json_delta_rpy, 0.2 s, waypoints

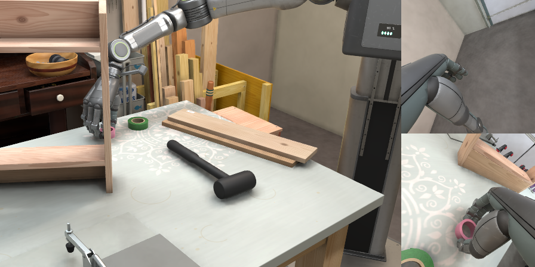R 421 -840 19, 0 0 -100, 100 0 0, 39, tips 18 26 148, 25 83 149, 4 83 149, -15 77 145, -33 79 130. L 688 495 223, 0 0 -100, -100 0 0, 114, tips 18 13 147, 25 -124 148, 5 -124 149, -15 -125 145, -33 -123 122. Camera 1721 -225 675, -88 -22 -42, -26 96 4

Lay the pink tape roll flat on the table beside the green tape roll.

{"right": {"position": {"x": 0.2, "y": -0.1, "z": -1.3}, "rotation": {"roll": 0.0, "pitch": 0.1, "yaw": 0.0}, "grip": 0.21, "thumb": {"thumb_x": 0.0, "thumb_y": 7.0, "thumb_z": -1.0}, "index": {"index_x": 0.0, "index_y": -4.0, "index_z": -1.0}, "middle": {"middle_x": 1.0, "middle_y": -3.0, "middle_z": -1.0}, "ring": {"ring_x": 0.0, "ring_y": 0.7, "ring_z": 0.1}, "little": {"little_x": 0.1, "little_y": -0.1, "little_z": 0.0}}, "left": {"position": {"x": 0.3, "y": -0.4, "z": 0.0}}}
